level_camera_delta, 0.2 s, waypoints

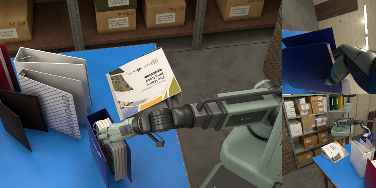R -119 1248 891, -41 74 53, -87 -14 -48, 52, tips 17 14 125, 22 80 126, 4 82 126, -12 83 122. Camera 2357, -1 75 66, 100 1 0

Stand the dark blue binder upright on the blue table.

R528498508500516500485t497537489i498480496m500489498r500497500
